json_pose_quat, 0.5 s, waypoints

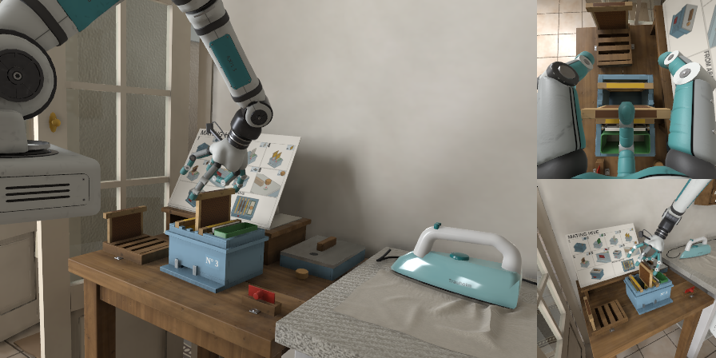R 570 258 1032, -13 56 -82, 73 -51 -46, 105, tips 0 -80 147, 76 -24 147, 49 66 147, 12 -16 109, -79 -27 146. Base. Camera -25 -698 1227, 63 76 -15, 77 -63 5
{"arm": {"position": [0.570, 0.258, 1.032], "rotation": [0.296, -0.866, -0.399, -0.063], "gripper": 0.105, "thumb": [0.000, -0.080, 0.147], "index": [0.076, -0.024, 0.147], "middle": [0.049, 0.066, 0.147], "ring": [0.012, -0.016, 0.109], "little": [-0.079, -0.027, 0.146]}, "base": [0.000, 0.000, 0.000]}

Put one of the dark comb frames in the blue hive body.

{"arm": {"position": [0.569, 0.258, 0.959], "rotation": [0.292, -0.868, -0.397, -0.063], "gripper": 0.091, "thumb": [0.000, -0.081, 0.147], "index": [0.076, -0.024, 0.146], "middle": [0.035, 0.053, 0.150], "ring": [0.012, -0.016, 0.110], "little": [-0.063, -0.018, 0.150]}}
